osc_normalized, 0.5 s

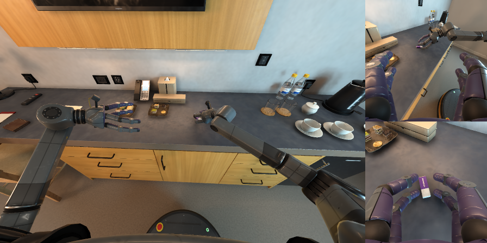R 773 -88 33, 64 42 -65, 55 -83 0, 33, tips 22 -26 176, 22 26 176, -22 27 176, -22 -27 176. L 546 261 233, 43 -84 -34, -85 -50 15, 151, tips 22 88 176, 22 -88 176, -22 -88 176, -22 88 176. Camera 130 4 633, 70 3 -72, 4 -100 0

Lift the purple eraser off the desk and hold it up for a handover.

[-0.002, 0.001, 0.000, 0.000, 0.000, 0.000, 0.86, 0.000, 0.036, -0.006, 0.000, -0.047, -0.012, 0.000, -0.042, -0.015, 0.000, 0.044, -0.012, 0.000, 0.000, 0.000, 0.000, 0.000, 0.000, -1.00, 0.000, 0.000, 0.000, 0.000, 0.000, 0.000, 0.000, 0.000, -0.006, 0.000, 0.000, -0.006]
